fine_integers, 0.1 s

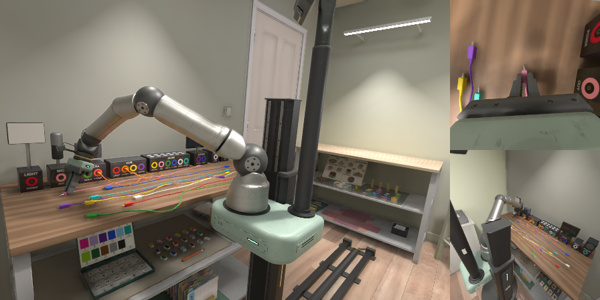R 459 -538 18, 41 10 -91, 23 -97 0, 11. Base. Camera 655 491 364, -70 -70 -17, -71 70 6
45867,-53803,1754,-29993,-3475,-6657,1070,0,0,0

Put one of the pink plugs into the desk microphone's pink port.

45876,-53752,2354,-30009,-3410,-6658,0,-11,-2,0
